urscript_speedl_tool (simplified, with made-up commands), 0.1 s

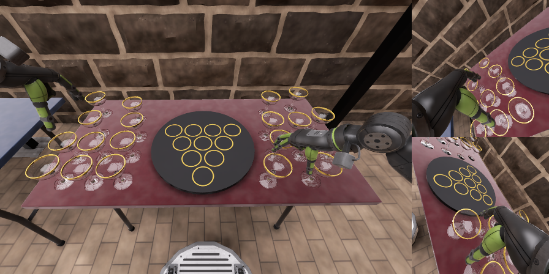R 274 425 288, 0 100 -1, -63 1 77, 96, tips 15 -12 123, 24 105 124, 6 106 125, -10 40 66, -21 39 60. L -357 254 322, 0 100 0, 0 0 -100, 96, tips 15 12 123, 24 -105 124, 6 -106 125, -10 -40 66, -21 -39 60. Base. Head 0 48. Camera 545, 0 74 67, 100 0 0

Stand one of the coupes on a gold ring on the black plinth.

right: speedl(in_tool([0.103, 0.067, 0.003, -0.05, -0.04, 0.19]), a=5)
right: rq_move(0)
right: set_thumb([0.000, 0.000, 0.000])
right: set_index([0.000, 0.000, 0.000])
right: set_middle([0.000, 0.000, 0.000])
right: set_ring([0.000, 0.000, 0.000])
right: set_little([0.000, 0.000, 0.000])
left: speedl(in_tool([0.000, 0.000, 0.000, 0.00, 0.00, 0.00]), a=5)
left: rq_move(0)
left: set_thumb([0.000, 0.000, 0.000])
left: set_index([0.000, 0.000, 0.000])
left: set_middle([0.000, 0.000, 0.000])
left: set_ring([0.000, 0.000, 0.000])
left: set_little([0.000, 0.000, 0.000])
set_base([0.000, 0.000, 0.00])
set_head([0.00, 0.00])
